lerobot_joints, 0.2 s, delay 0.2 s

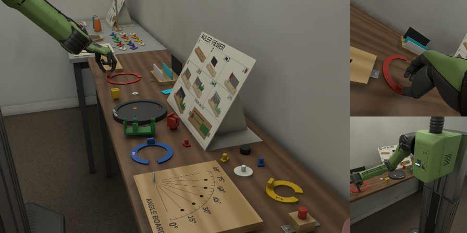R joints -5 44 95 -105 107, 330 -540 49, -6 -15 -99, -32 -93 16, 22, tips 15 28 124, 24 65 125, 6 65 125, -10 40 66. Torso joints 756. Base. Camera -1324 -398 548, 87 -24 -42, -28 -96 -2
{"j1.pos": -5.4, "j2.pos": 44.0, "j3.pos": 95.4, "j4.pos": -105.4, "j5.pos": 107.0, "grip.pos": 23, "thumb_x.pos": 14.9, "thumb_y.pos": 28.2, "thumb_z.pos": 124.3, "index_x.pos": 23.6, "index_y.pos": 65.4, "index_z.pos": 125.2, "middle_x.pos": 5.9, "middle_y.pos": 65.2, "middle_z.pos": 125.4, "ring_x.pos": -10.4, "ring_y.pos": 40.1, "ring_z.pos": 66.0, "t1.pos": 756.1, "forward.pos": 0.0, "left.pos": 0.0, "turn_left.pos": 0.0}

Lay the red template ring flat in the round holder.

{"j1.pos": -5.4, "j2.pos": 42.2, "j3.pos": 91.9, "j4.pos": -100.8, "j5.pos": 107.3, "grip.pos": 24, "thumb_x.pos": 15.0, "thumb_y.pos": 27.9, "thumb_z.pos": 124.4, "index_x.pos": 23.6, "index_y.pos": 65.4, "index_z.pos": 125.4, "middle_x.pos": 5.9, "middle_y.pos": 65.4, "middle_z.pos": 125.5, "ring_x.pos": -10.2, "ring_y.pos": 40.1, "ring_z.pos": 66.3, "t1.pos": 756.1, "forward.pos": 0.0, "left.pos": 0.0, "turn_left.pos": 0.0}
